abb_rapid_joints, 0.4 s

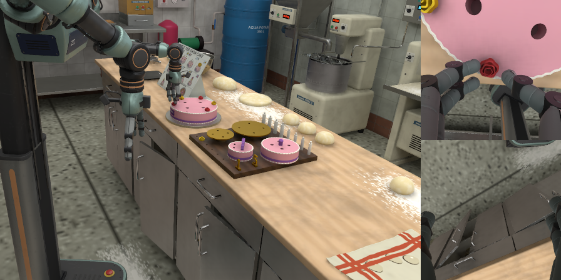R joints -28 119 131 -88 51 137, 359 -358 267, 0 0 -100, 0 100 0, 126, tips 0 -75 146, 12 74 147, -12 74 147. L joints -2 48 91 46 -89 119, 405 504 97, -1 3 -100, 47 -88 -4, 24, tips 0 21 145, 12 -20 146, -12 -20 147. Torso joints 928. Base. Camera 534 -1328 727, 3 91 -41, 100 -1 6
T_ROB_R: MoveAbsJ [-27.6,118.7,130.5,-88.3,51.0,137.1], vmax, fine, tool0;
T_ROB_R: g_MoveTo 126.1;
T_ROB_R: Set_thumb [0.0,-74.9,145.6];
T_ROB_R: Set_index [11.5,73.6,146.7];
T_ROB_R: Set_middle [-11.5,73.6,146.7];
T_ROB_L: MoveAbsJ [-2.5,48.3,90.9,46.3,-88.8,118.6], vmax, fine, tool0;
T_ROB_L: g_MoveTo 23.9;
T_ROB_L: Set_thumb [0.0,20.9,144.6];
T_ROB_L: Set_index [11.5,-19.9,146.4];
T_ROB_L: Set_middle [-11.5,-20.5,146.6];
Set_torso [927.8];
Set_base [0.0,0.0,0.0];

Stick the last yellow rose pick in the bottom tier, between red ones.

T_ROB_R: MoveAbsJ [-27.7,118.8,130.4,-88.2,50.9,137.0], vmax, fine, tool0;
T_ROB_L: MoveAbsJ [5.0,38.0,96.3,36.7,-100.5,121.5], vmax, fine, tool0;
T_ROB_L: g_MoveTo 26.4;
T_ROB_L: Set_thumb [0.0,22.1,145.6];
T_ROB_L: Set_index [11.5,-21.1,146.4];
T_ROB_L: Set_middle [-11.5,-21.5,146.6];
Set_base [0.0,0.1,0.0];
